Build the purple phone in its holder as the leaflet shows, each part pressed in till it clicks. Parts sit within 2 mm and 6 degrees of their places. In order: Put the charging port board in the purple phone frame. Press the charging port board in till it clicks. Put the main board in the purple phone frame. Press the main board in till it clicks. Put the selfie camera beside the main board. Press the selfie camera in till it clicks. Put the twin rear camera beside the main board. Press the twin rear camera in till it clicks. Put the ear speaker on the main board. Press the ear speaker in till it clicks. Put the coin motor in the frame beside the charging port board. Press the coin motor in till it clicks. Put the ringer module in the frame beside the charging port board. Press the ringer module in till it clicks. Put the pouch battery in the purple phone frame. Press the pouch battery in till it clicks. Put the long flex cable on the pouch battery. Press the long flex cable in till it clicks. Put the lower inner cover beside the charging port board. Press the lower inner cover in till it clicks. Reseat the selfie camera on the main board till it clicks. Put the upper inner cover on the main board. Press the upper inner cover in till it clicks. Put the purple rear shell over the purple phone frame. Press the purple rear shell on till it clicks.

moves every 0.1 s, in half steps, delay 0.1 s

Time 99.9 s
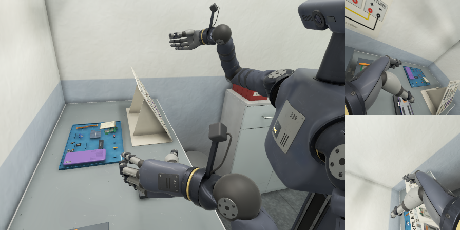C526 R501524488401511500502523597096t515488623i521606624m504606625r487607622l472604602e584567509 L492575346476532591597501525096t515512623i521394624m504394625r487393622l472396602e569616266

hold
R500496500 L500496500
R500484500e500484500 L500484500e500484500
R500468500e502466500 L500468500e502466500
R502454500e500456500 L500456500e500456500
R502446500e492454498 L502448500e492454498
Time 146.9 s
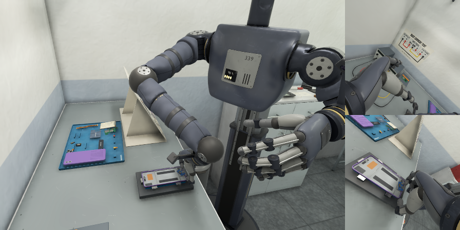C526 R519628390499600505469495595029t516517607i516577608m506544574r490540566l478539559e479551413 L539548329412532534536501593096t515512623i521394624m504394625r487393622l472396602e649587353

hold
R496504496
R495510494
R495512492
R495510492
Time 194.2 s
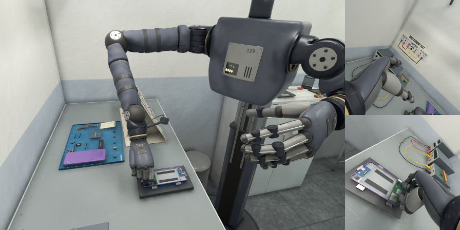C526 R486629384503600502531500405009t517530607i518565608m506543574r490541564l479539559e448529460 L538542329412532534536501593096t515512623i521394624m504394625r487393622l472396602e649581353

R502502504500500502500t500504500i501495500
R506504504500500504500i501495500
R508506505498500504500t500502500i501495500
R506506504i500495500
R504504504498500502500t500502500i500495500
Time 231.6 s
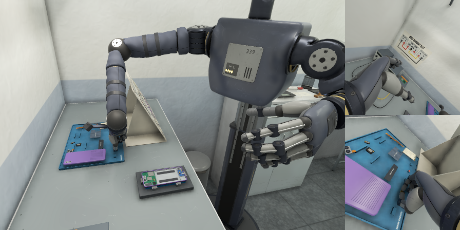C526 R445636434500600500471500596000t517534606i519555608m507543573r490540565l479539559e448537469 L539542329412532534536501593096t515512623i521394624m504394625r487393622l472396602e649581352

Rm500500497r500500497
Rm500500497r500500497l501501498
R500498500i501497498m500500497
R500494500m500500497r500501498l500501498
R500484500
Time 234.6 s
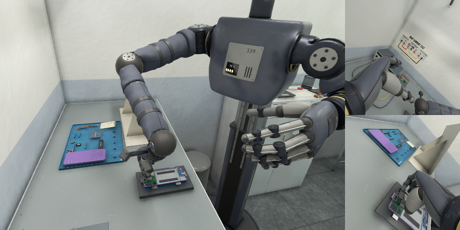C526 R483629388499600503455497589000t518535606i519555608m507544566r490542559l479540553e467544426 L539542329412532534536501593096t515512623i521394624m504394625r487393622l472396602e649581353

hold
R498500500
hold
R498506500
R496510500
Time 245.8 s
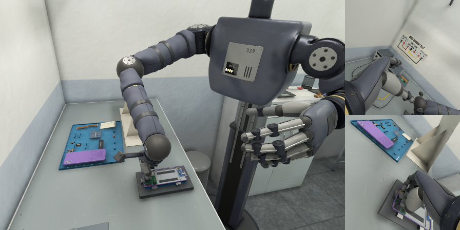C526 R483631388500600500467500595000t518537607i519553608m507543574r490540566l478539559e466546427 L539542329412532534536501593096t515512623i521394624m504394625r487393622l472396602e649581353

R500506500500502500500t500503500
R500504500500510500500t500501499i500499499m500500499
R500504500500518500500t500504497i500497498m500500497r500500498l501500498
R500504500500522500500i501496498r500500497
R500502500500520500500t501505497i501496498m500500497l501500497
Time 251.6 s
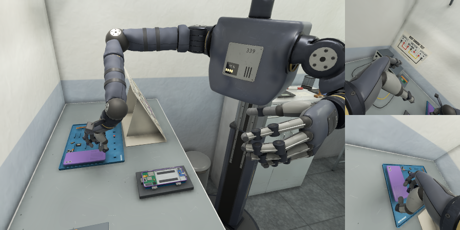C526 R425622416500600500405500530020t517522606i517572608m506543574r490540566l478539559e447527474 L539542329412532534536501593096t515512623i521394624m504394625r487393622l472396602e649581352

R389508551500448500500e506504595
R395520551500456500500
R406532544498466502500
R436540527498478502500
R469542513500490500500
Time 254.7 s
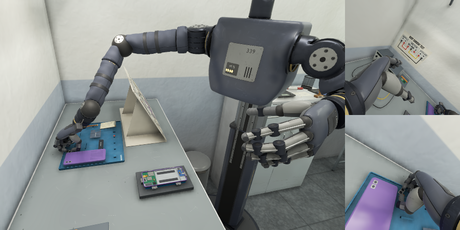C526 R398637426499600499400499491009t518529607i518563607m506543573r490540566l479539559e448535483 L539542329412532534536501593096t515512623i521394624m504394625r487393622l472396602e649581353

Rm500500497r500500497
Ri501496499m500500497r500500497l500500498
R502500502t500503498m500500497
R502496502m500500497r500501498l500501498
R500486502
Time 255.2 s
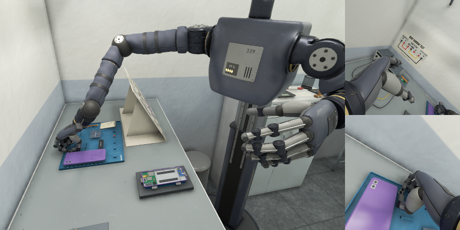C526 R399637426500600500400500491008t518530607i518563608m506543568r490540561l479539555e448535484 L539542329412532534536501593096t515512623i521394624m504394625r487393622l472396602e649581353

R500474500
R500472500t500502499i500497499m500501500r499501499
R500476500
R500486500
R500496500502500498500m500500501
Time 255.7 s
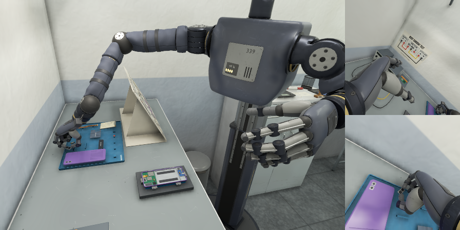C526 R399631426500600499400500491009t518530607i518563608m506544567r490541560l479540554e448532486 L539542329412532534536501593096t515512623i521394624m504394625r487393622l472396602e649581353

hold
R500500500500500500500
hold
hold
R500474500
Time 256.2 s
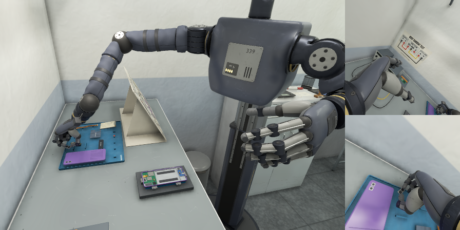C526 R399631426500600500400500491008t518530607i518563608m506544568r490541560l479540554e448532486 L539542329412532534536501593096t515512623i521394624m504394625r487393622l472396602e649581353

R500446500
R500416500
R500402502
R500410500
R500434500
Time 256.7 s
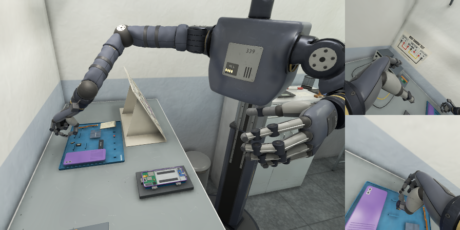C526 R398612426500600500400500491008t518530607i518563608m506544568r490541560l479540554e449523495 L539542329412532534536501593096t515512623i521394624m504394625r487393622l472396602e649581353

R500466500
hold
R500500500
hold
R502498496
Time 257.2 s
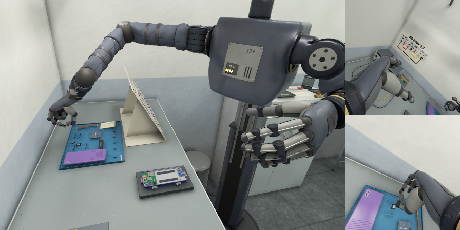C526 R398606426500600500400500491008t518530607i518563608m506544568r490541560l479540554e449522497 L538542329412532534536501593096t515512623i521394624m504394625r487393622l472396602e649581353

R507492485
R517486467500498500500
R533486439498496500500
R551490416
R568496407498496500500e489494435
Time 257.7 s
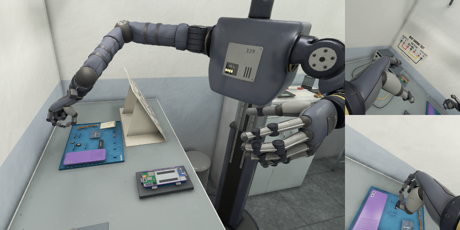C526 R406603414500600499401500489008t518530607i518563608m506544568r490541560l479540554e448521489 L538542329412532534536501593096t515512623i521394624m504394625r487393622l472396602e649581353

R578498408496496500500e492496431
R587500417496496500500e495498437
R596504428496494500500e497504438
R604506439496490500500e501506446 Le500500500
R607510445496484500500e502508448
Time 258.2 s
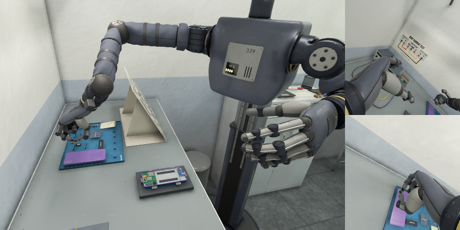C526 R427603394500600496401500484008t518530607i518563608m506544568r490541560l479540554e446521472 L539542329412532534536501593096t515512623i521394624m504394625r487393622l472396602e649580353

R610518455496476498500e501512460
R612522461496470498500e503512464
R613530469496464498500
R614536478496464498500
R612542483496466498500
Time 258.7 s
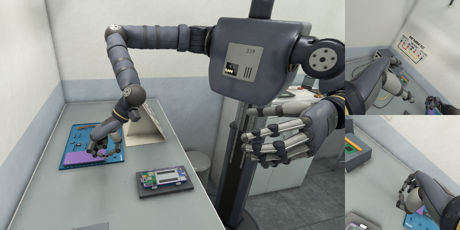C526 R458609383503600493409500459008t518530607i518563608m506544568r490541560l479540554e448526460 L539542329412532534536501593096t515512623i521394624m504394625r487393622l472396602e649581352

R607550487496470500500
R599558490496476500500
R585564493498484498500
R556558497498492498500
R528546500
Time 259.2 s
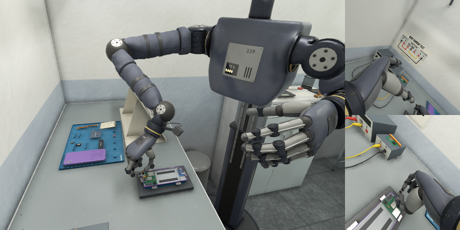C526 R486626379506599491420499440008t518530607i518563608m506544568r490541560l479540554e452539449 L539542329412532534536501593096t515512623i521394624m504394625r487393622l472396602e649581352

R510526501500498500500
R502508500
hold
hold
R500504500
R500510498500498500500
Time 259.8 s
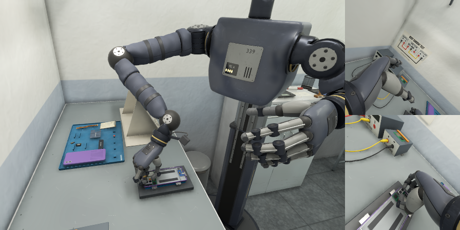C526 R487629380506599491421499439008t518530607i518563608m506544568r490541560l479540554e453542448 L539542329412532534536501593096t515512623i521394624m504394625r487393622l472396602e649581352

R500510498
R500506500
hold
hold
Rt499501499
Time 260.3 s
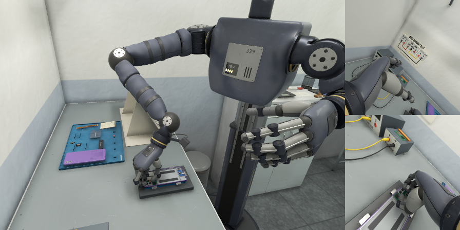C526 R487631379506599491421499438008t518530607i518563608m506544568r490541560l479540554e454543448 L539542329412532534536501593096t515512623i521394624m504394625r487393622l472396602e649581352

Rt500501500i500499500
Rt500499500i500501500
Rt500498500i500502500
Rt500496500i500504500
Ri500504500
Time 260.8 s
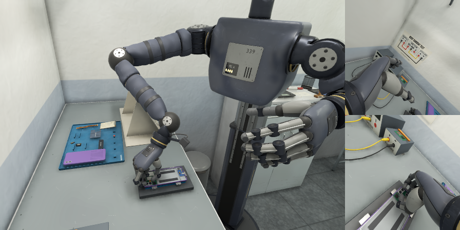C526 R487631379506599491421499438010t517529607i518564608m506544568r490541560l479540554e454543448 L539542329412532534536501593096t515512623i521394624m504394625r487393622l472396602e649581352

hold
Ri499502500
Rm500500503r500500502l500500502
R500496500m500500505r500498503l500499504
R500492502r500498503
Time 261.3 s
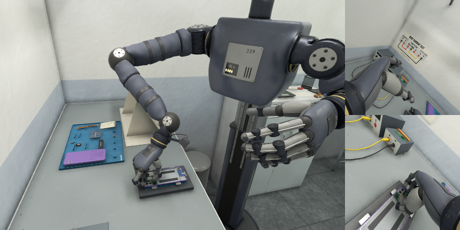C526 R487630379506599491421499438015t518526607i517568608m506544571r490540562l478539557e454543448 L539542329412532534536501593096t515512623i521394624m504394625r487393622l472396602e649581352

R495488508m500500503r500499503l501499503
R493490511m500500502
R495494510r500500502
Rr500501502l500500501
hold
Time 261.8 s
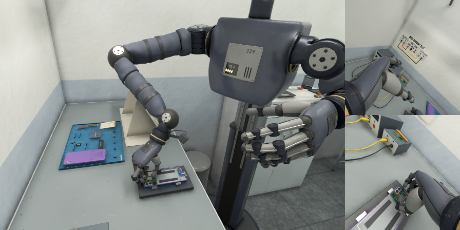C526 R486629381506599491421499438015t518526607i517568608m506544574r490540565l479539559e453541450 L539542329412532534536501593096t515512623i521394624m504394625r487393622l472396602e649581352

hold
R510502501504500502500
R520504504509500507500e513498465
R524506504511500507500
R520504502511500507500
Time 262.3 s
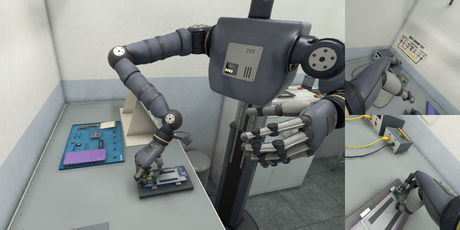C526 R489629382502600497421500438015t518526607i517568608m506544574r490540566l478539560e455541444 L539542329412532534536501593096t515512623i521394624m504394625r487393622l472396602e649581353

R512504501508500505500
R504504500
R500508502
R500510502
R500512500
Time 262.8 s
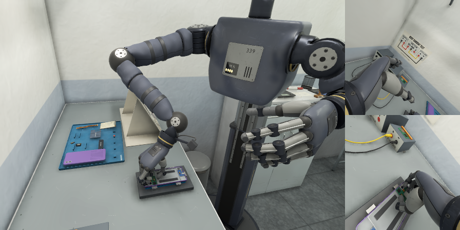C526 R491631382500600500421500438015t518526607i517568607m506544574r490540566l478539560e456542442 L539542329412532534536501593096t515512623i521394624m504394625r487393622l472396602e649581353

R502514500
R502516502
R502516502
hold
Ri499502504
hold
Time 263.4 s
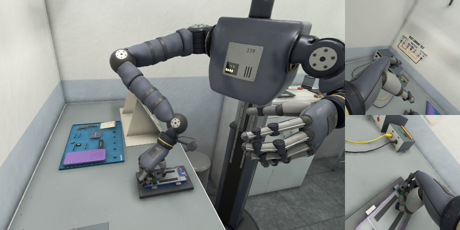C526 R490632382499600499421499439015t518526607i518567606m506544574r490540566l478539560e456543442 L539542329412532534536501593096t515512623i521394624m504394625r487393622l472396602e649581353

hold
R494488501502502498500t500502500i500502503
R480462504500504500500t500504499i500499502m500500499r500500499l501500499
R447446510500510500500t500506498i501495498m500500497r500500497l501500497
R418446519500516500500t500505498
R395460525500520500500t500501500i500498500m500500501r500500501l500500501
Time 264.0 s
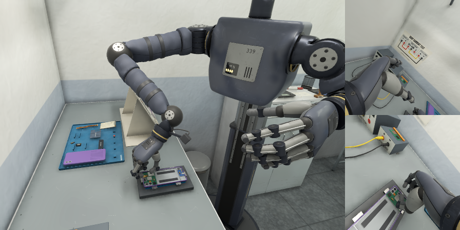C526 R477621385499600499416498446007t518531605i518564606m506544571r490540563l479539557e452535449 L539542329412532534536501593096t515512623i521394624m504394625r487393622l472396602e649581353

R387474530500526500500t500498500r500500502l500500502
R383484534500530500500t500499501m500500503
R383490536500534500500i500498499m500500501
R386492542502536500500t500500501i500499500
R389494549500536500500
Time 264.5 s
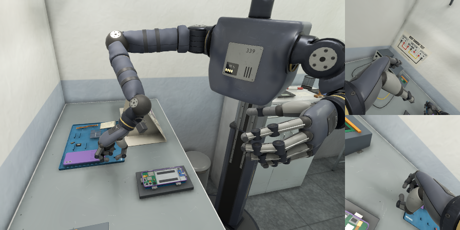C526 R448617394499600500404499471008t518530606i518563607m506544574r490540566l479539559e447529467 L539542329412532534536501593096t515512623i521394624m504394625r487393622l472396602e649581353

R391498557500538500500e496488546
R394500563500540500500
R398502570500538500500
R403504576502538500500
R411508583502536500500
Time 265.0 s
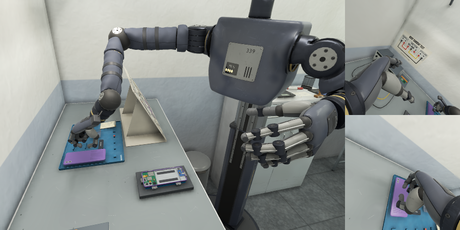C526 R417618414500600500401500510009t518530606i518564608m506544574r490540566l479539559e447528480 L539542329412532534536501593096t515512623i521394624m504394625r487393622l472396602e649581353

R418510587500534500500
R426516594500532500500
R433524599500528500500e505502537
R444536596500522500500
R455544584500518502500
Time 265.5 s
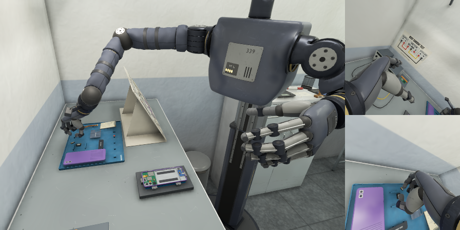C526 R400624437501600500406501534009t518530606i518564608m506544574r490540566l479539559e448529491 L539542329412532534536501593096t515512623i521394624m504394625r487393622l472396602e649581352

R473550558502512502500
R488544527500506500500
R495526508500502500500
hold
hold
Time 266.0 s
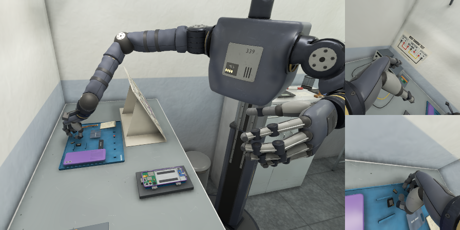C526 R396633445500600500408500540009t518530606i518564608m506544574r490540566l479539559e449533491 L539542329412532534536501593096t515512623i521394624m504394625r487393622l472396602e649581352

hold
R498506496
R497514490
R497520488
R497522490
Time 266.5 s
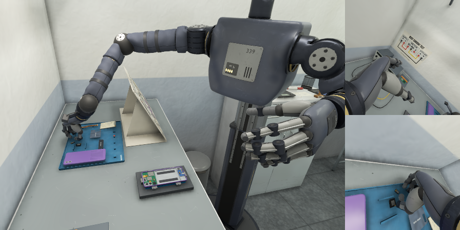C526 R395635444500600500408500540009t518530606i518564608m506544574r490540566l479539559e448535488 L539542329412532534536501593096t515512623i521394624m504394625r487393622l472396602e649581352

R498518496
R500510500
hold
R500502500
hold
hold
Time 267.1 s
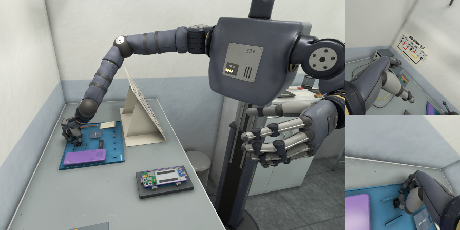C526 R395638443500600500408500540009t518530606i518564608m506544574r490540566l479539559e448536486 L539542329412532534536501593096t515512623i521394624m504394625r487393622l472396602e649581352

Rt500504500i500496500
Rt500505500i501495500
hold
Ri501495500
Ri500495500
Rt500501500i500495500
